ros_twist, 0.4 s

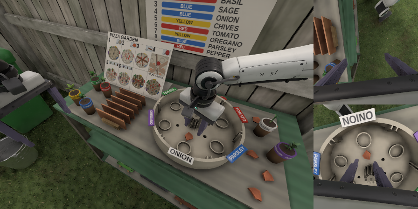R 422 -178 96, 7 -9 -99, 80 60 0, 50. L 427 327 170, 0 0 -100, -90 44 0, 128. Base. Head -5 46. Camera 150 -7 523, 69 -6 -72, -9 -100 0

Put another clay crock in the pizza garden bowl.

right_twist: {linear: {x: 0.010, y: -0.149, z: 0.117}, angular: {x: 0.03, y: 0.01, z: -0.02}}
right_gripper: {position: 0.050}
left_twist: {linear: {x: 0.000, y: 0.000, z: 0.000}, angular: {x: 0.00, y: 0.00, z: 0.00}}
left_gripper: {position: 0.128}
cmd_vel: {linear: {x: 0.000, y: 0.000}, angular: {z: 0.000}}
head: {pan: 0.00, tilt: 0.00}
